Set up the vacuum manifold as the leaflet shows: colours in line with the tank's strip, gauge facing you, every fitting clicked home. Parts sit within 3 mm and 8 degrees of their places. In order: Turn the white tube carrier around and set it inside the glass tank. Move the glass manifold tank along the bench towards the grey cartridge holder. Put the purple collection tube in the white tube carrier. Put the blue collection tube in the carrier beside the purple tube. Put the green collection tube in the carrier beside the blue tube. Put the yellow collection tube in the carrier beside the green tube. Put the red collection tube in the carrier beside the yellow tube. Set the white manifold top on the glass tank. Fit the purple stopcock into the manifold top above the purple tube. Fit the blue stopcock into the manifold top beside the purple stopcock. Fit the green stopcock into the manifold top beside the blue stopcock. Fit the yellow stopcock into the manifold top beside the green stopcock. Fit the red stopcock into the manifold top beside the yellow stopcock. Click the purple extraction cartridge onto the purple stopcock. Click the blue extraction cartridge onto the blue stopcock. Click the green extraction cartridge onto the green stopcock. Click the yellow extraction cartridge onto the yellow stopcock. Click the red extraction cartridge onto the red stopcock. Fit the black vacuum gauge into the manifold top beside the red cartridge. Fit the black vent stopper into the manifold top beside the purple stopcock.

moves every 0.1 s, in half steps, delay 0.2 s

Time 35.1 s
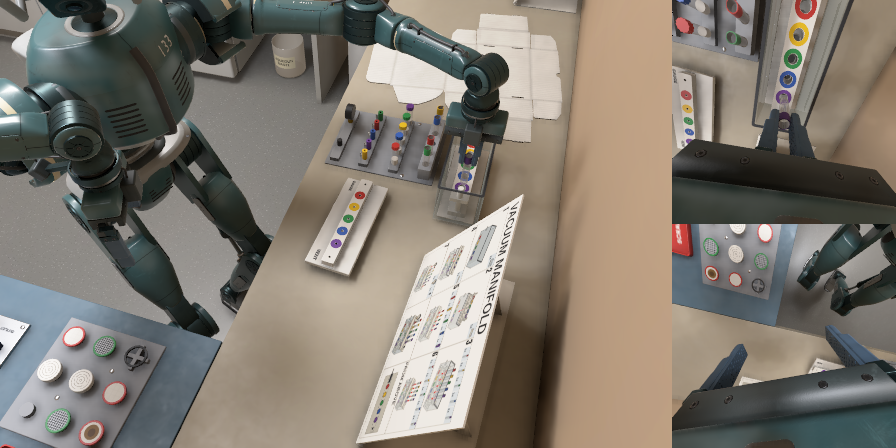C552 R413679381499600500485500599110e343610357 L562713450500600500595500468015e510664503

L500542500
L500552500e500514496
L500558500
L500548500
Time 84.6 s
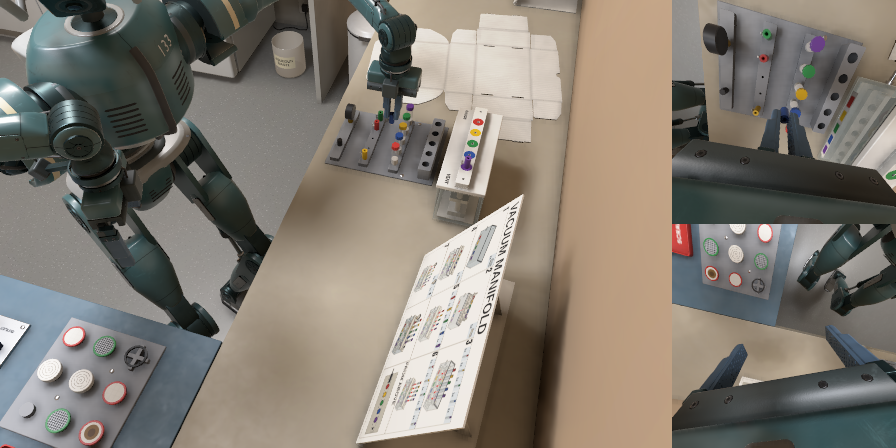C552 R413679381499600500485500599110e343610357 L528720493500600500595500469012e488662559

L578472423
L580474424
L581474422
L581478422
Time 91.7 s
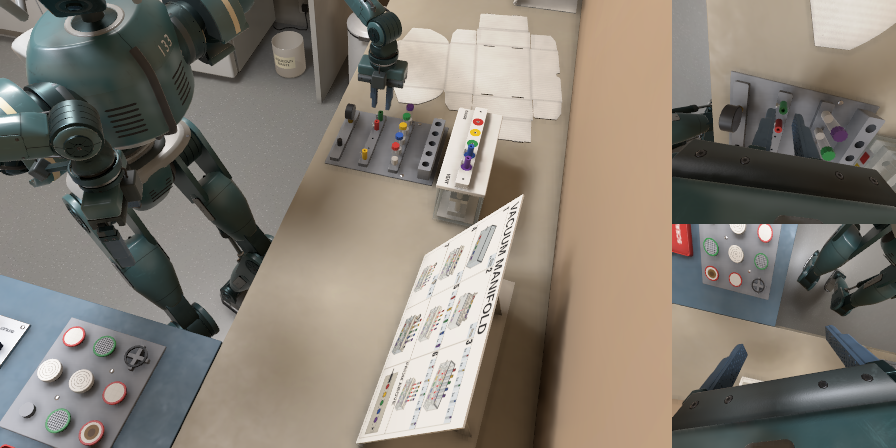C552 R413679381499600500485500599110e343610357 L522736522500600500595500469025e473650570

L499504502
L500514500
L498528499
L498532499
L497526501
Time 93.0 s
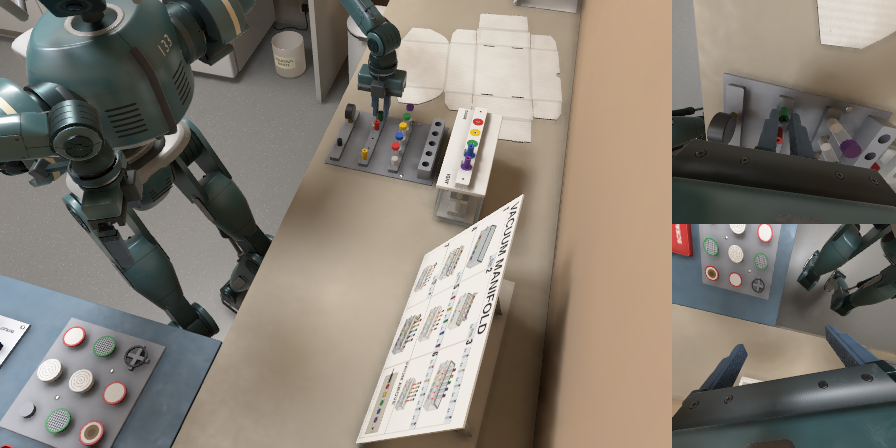C552 R413679381499600500485500599110e343610357 L522743522500600500595500469013e476652569

hold
L500480500
L503456497
L513432486e490500507
L524420471
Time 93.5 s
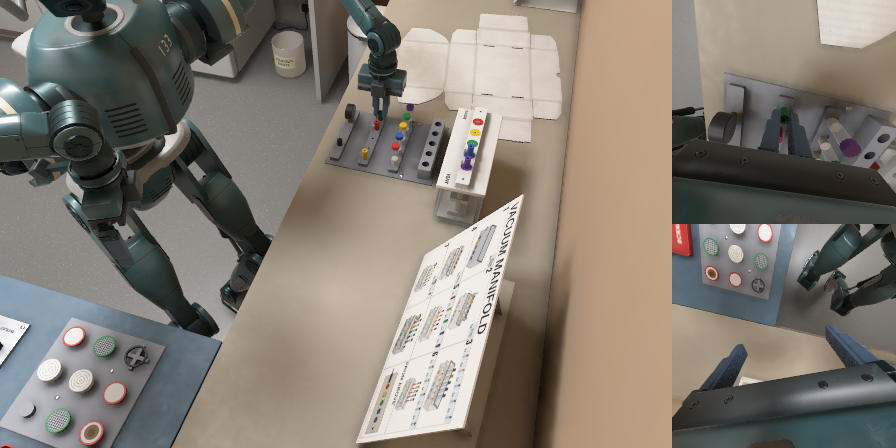C552 R413679381499600500485500599110e343610357 L522741522500600500595500469012e475652569

L538422454
L551434440502502501500
L558448430
L561458427
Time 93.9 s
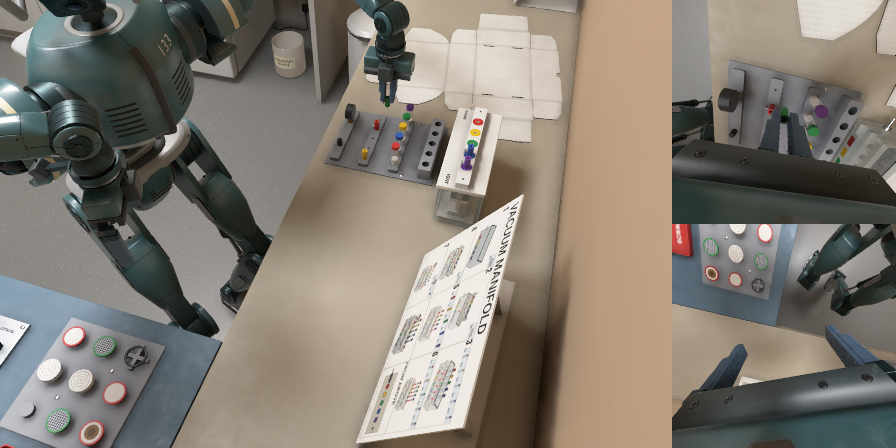C552 R413679381499600500485500599110e343610357 L526726516500600500595500469012e476653569

L565466424
L567472420
L567474420
L567474420e556516409
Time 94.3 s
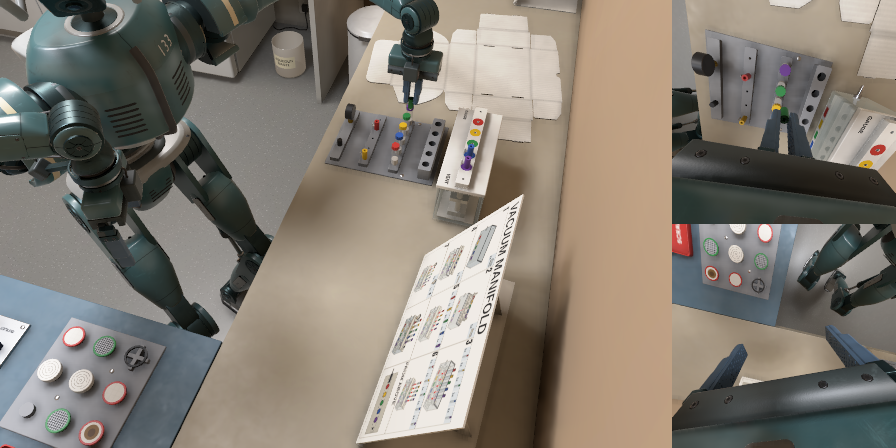C552 R413679381499600500485500599110e343610357 L539716501499600500595501468012e490662557

L566478422
L566478422
L566482422500500496500
L564486426
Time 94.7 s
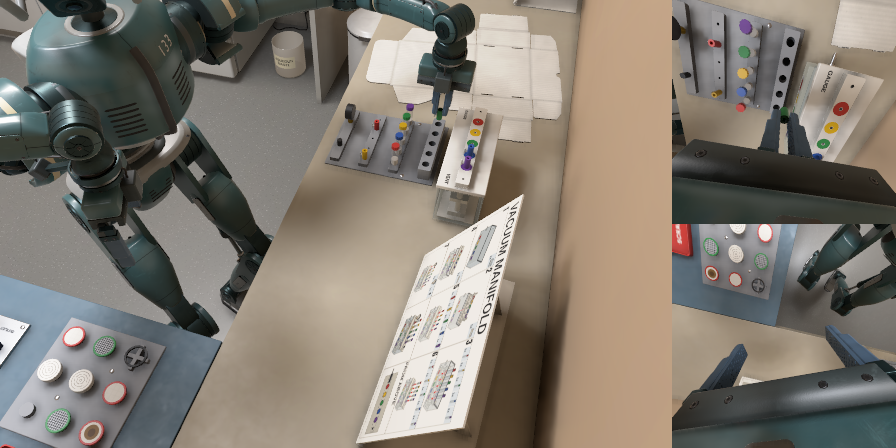C552 R413679381499600500485500599110e343610357 L553710484499600500595501468012e502667537

L550498443
L532506464
L516508483
hold
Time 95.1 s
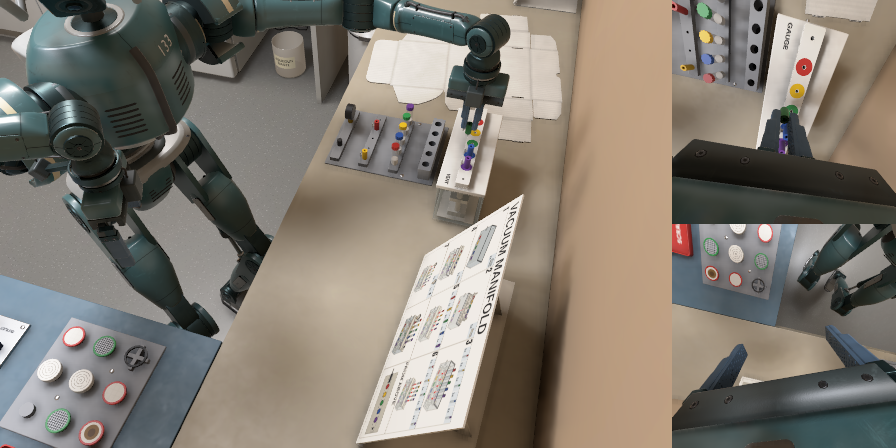C552 R413679381499600500485500599110e343610357 L566707469499600500595501468012e509666516

hold
hold
hold
L500508500
L499516502
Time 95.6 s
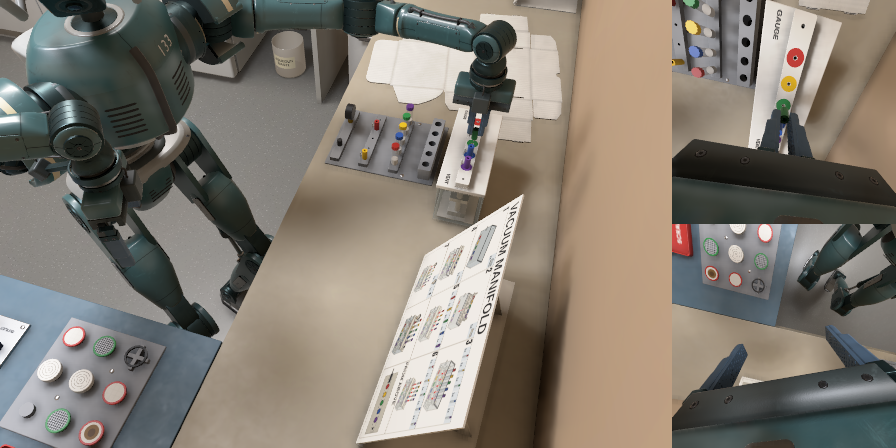C552 R413679381499600500485500599110e343610357 L568708467500600500595500468012e509666512

L499518502
L500514500
L500508500
hold
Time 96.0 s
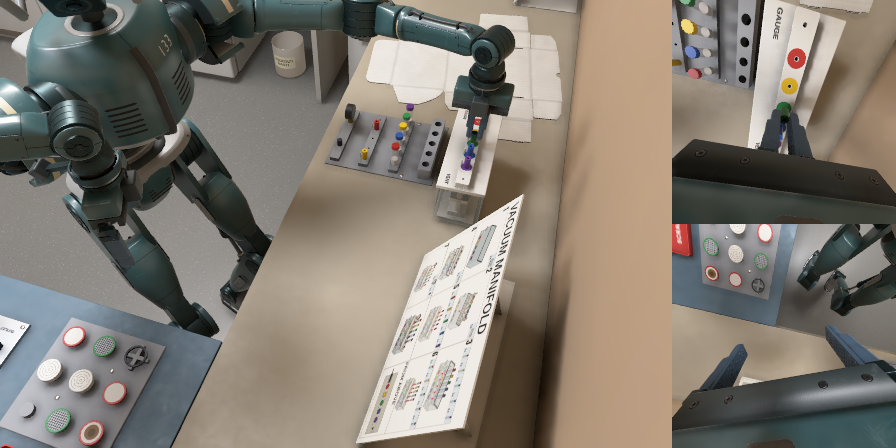C552 R413679381499600500485500599110e343610357 L568711467500600500595500468012e509667513

hold
L500500500
L500502500
L500510500
L499518502
L501524503
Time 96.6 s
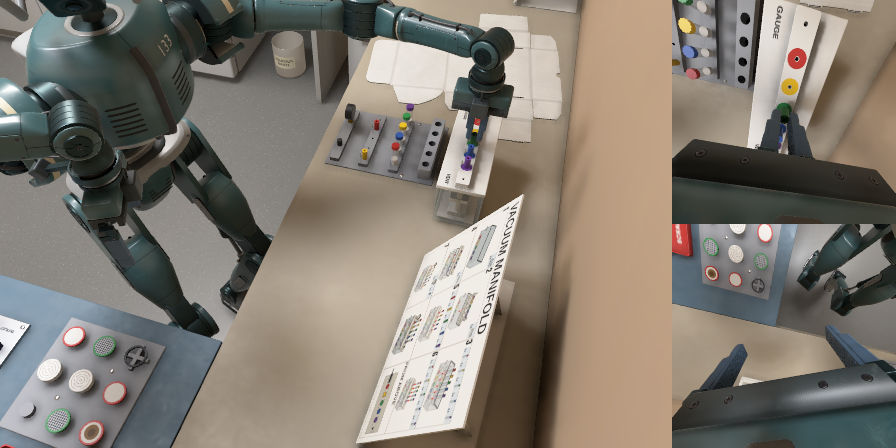C552 R413679381499600500485500599110e343610357 L568712467500600500595500468012e509667513

L500532504
hold
L501532503
hold
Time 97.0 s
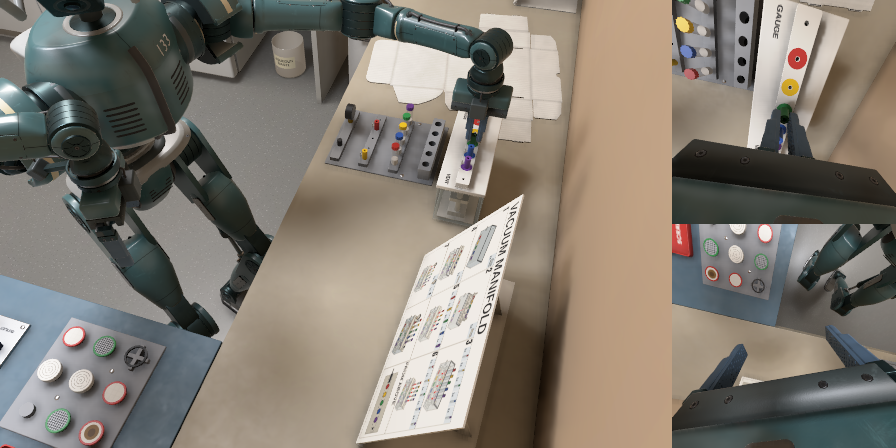C552 R412679381499600500485500599110e343610357 L568713467501600499595499468012e509668513

hold
L502516501
L500504500503500503513
L500500500
hold
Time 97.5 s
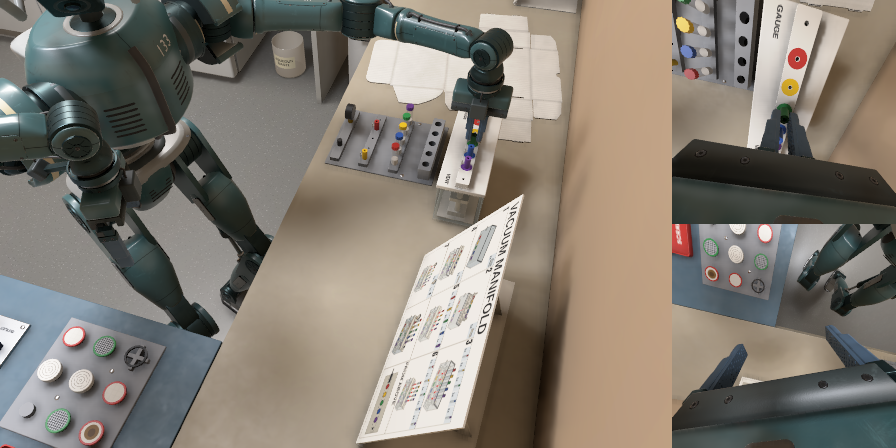C552 R413679381499600500485500599110e343610357 L568713467500600500595500468018e509668512

hold
hold
L503498499
L500494500
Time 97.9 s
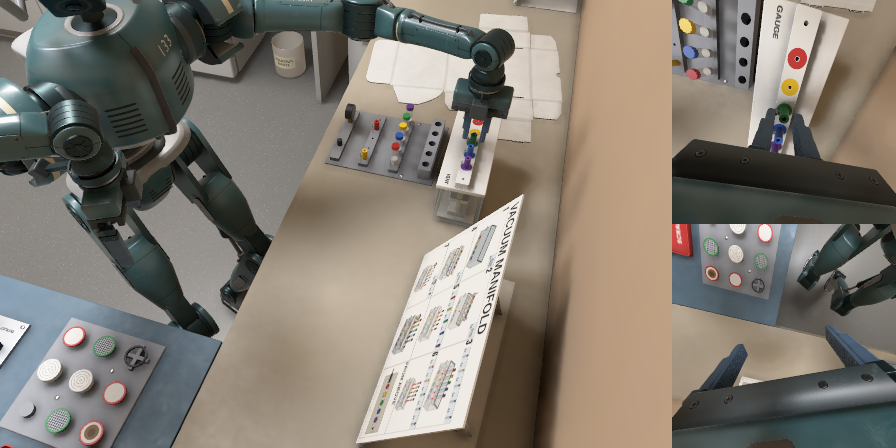C552 R413679381499600500485500599110e343610357 L568713467500600500595501468025e509668512

L498480499
L493468501
L471472511
L444490521e489502568
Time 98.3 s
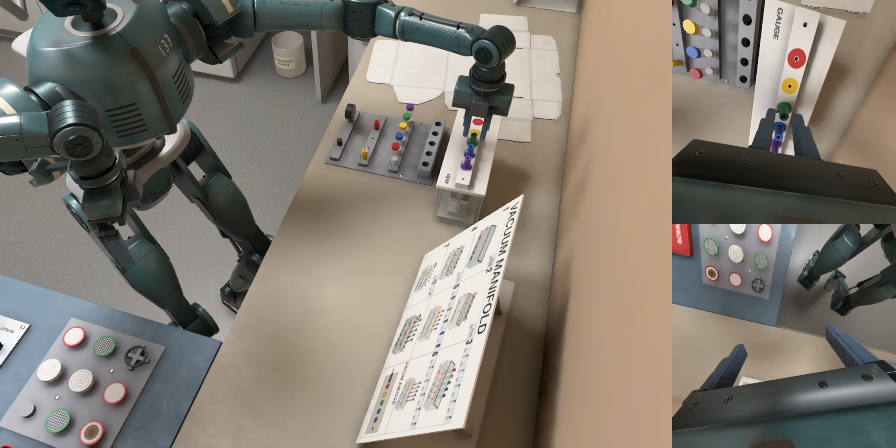C552 R413679381499600500485500599110e343610357 L567710467500600500595500468025e509667512

L423514529
L408530533499500502500
L403540535
L403544535
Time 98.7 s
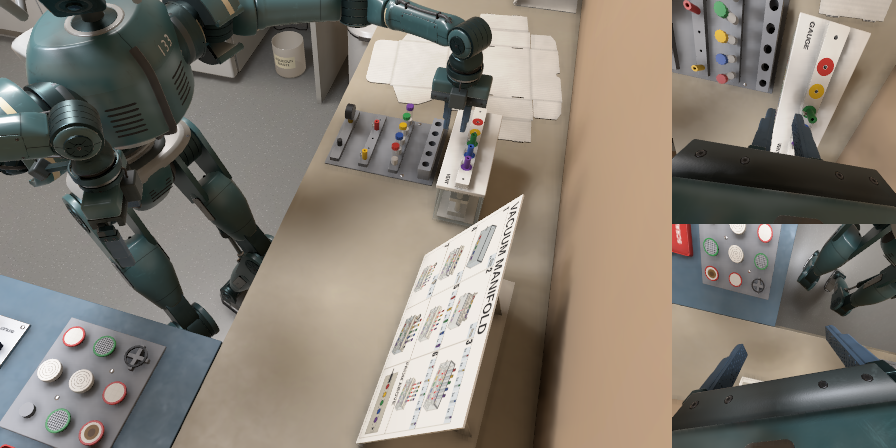C552 R413679381499600500485499599110e343610357 L555709471501600501595500468025e507667524

L403544535
L401544535
L403544535
L403546535
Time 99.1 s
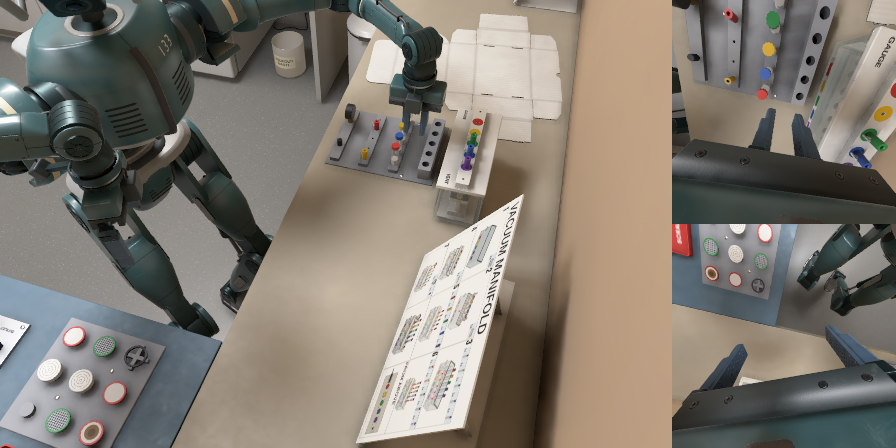C552 R413679381499600500485499599110e343610357 L535718479501600500595499468025e499669542

L410552534
L422558528
L448556518499500502500
L474546510
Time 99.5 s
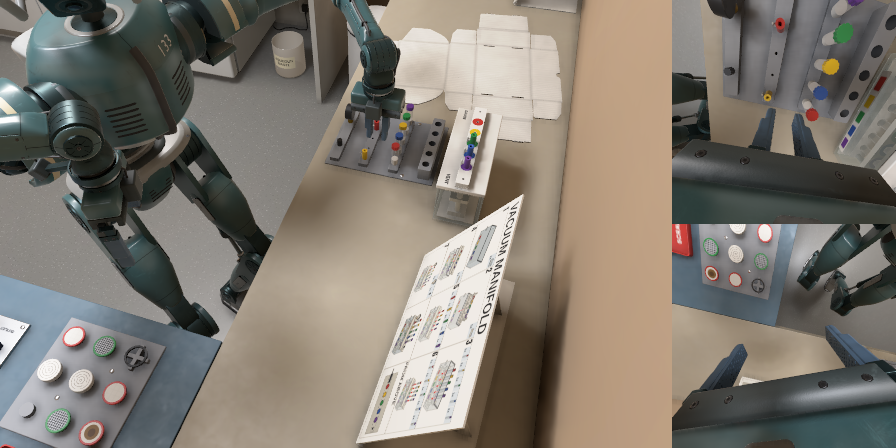C552 R413679381499600500485499599110e343610357 L516728486501600500595499468025e491666555

L491526505
hold
L500500500
hold
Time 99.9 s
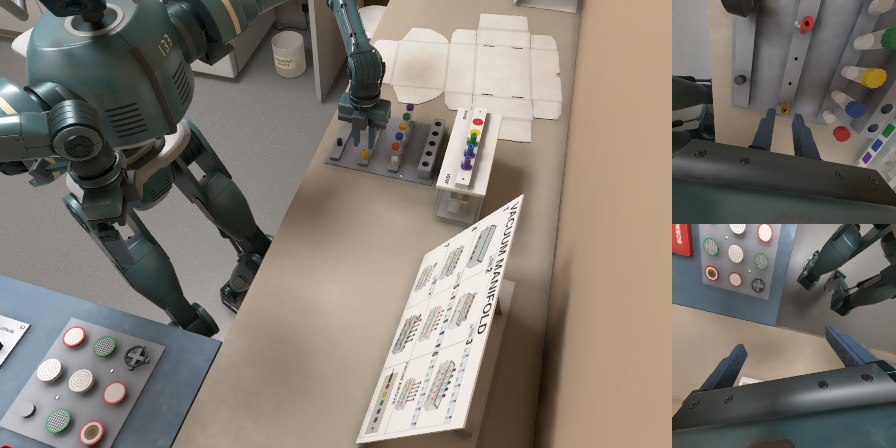C552 R413679381499600500485500599110e343610357 L510736488500600500595500468025e489665558

L500502500
L503514499
L503528499
L503530499
L500524500500498500500
L500514500
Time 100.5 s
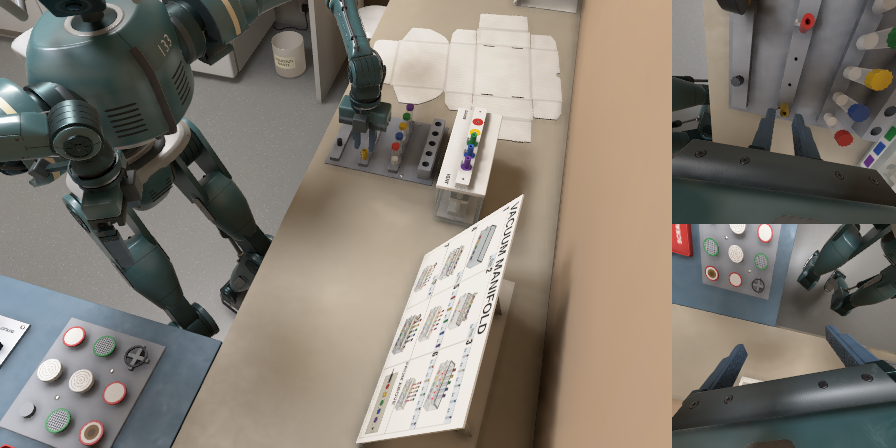C552 R413679381499600500485500599110e343610357 L511739487500600500595500468025e489666557

L500506500500500500500
hold
L500500500500500500475
hold
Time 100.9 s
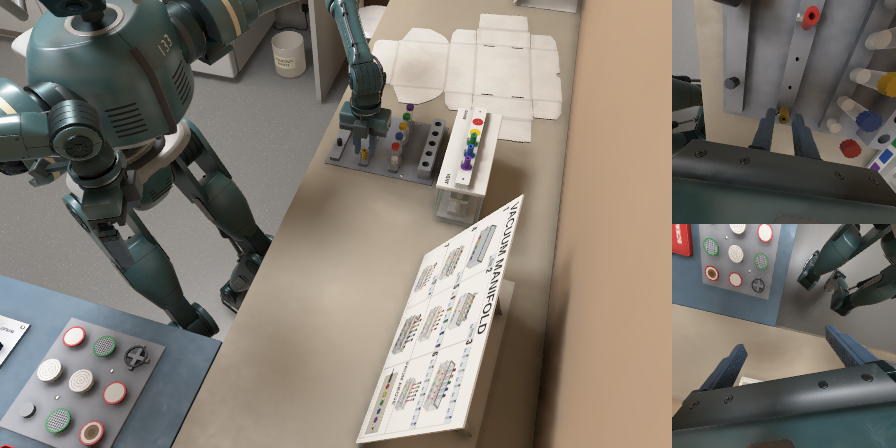C552 R413679381499600500485500599110e343610357 L511743487500600500595500469025e490667556

hold
hold
hold
hold
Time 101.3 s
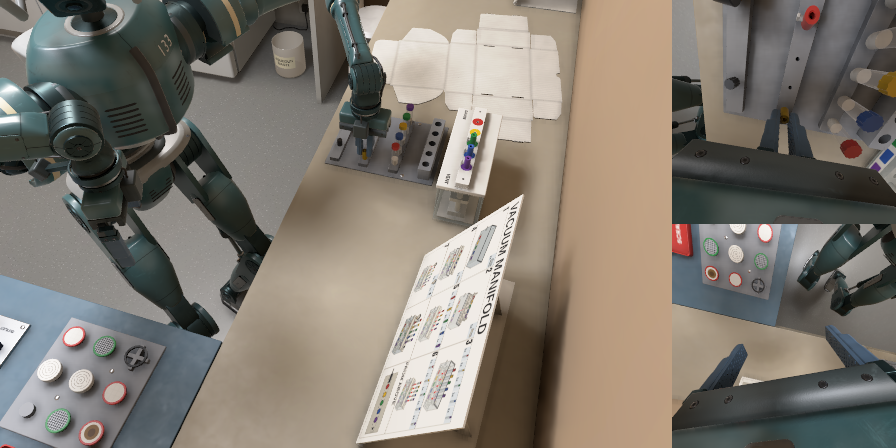C552 R413679381499600500485500599110e343610357 L511743487500600500595500469012e490667556

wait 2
L503482499
L510462498
L534444493
L558438489
